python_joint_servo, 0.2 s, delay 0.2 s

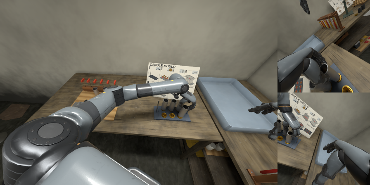R joints 2 89 6 130 73 -66 36, 513 -328 298, 0 -1 -100, 99 15 0, 96, tips 17 -13 122, 29 106 123, 6 107 125, -18 107 121. L joints 59 26 -55 81 77 -60 -22, 603 -74 133, -1 -3 -100, -23 97 -3, 31, tips 16 -22 123, 26 -69 125, 6 -69 124, -14 -43 57. Torso joints 628. Base. Head 27 45. Camera 121 37 646, 63 32 -70, 46 -89 0
right.servo_j([0.030, 1.561, 0.101, 2.269, 1.282, -1.144, 0.620])
right.gripper.move(0.096)
right.move_thumb(0.017, -0.013, 0.122)
right.move_index(0.029, 0.106, 0.123)
right.move_middle(0.006, 0.107, 0.125)
right.move_ring(-0.018, 0.107, 0.121)
left.servo_j([1.029, 0.462, -0.960, 1.421, 1.348, -1.042, -0.380])
left.gripper.move(0.031)
left.move_thumb(0.016, -0.022, 0.123)
left.move_index(0.026, -0.069, 0.125)
left.move_middle(0.006, -0.069, 0.124)
left.move_ring(-0.014, -0.043, 0.057)
torso.move(0.628)
base.move(0.000, 0.000, 0.000)
head.move(0.473, 0.779)

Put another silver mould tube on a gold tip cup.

right.servo_j([0.041, 1.563, 0.088, 2.264, 1.283, -1.142, 0.619])
right.move_index(0.029, 0.106, 0.124)
left.servo_j([1.027, 0.462, -0.974, 1.413, 1.355, -1.035, -0.384])
left.gripper.move(0.016)
left.move_thumb(0.019, -0.041, 0.119)
left.move_index(0.025, -0.060, 0.122)
left.move_middle(0.006, -0.061, 0.121)
left.move_ring(-0.013, -0.042, 0.057)
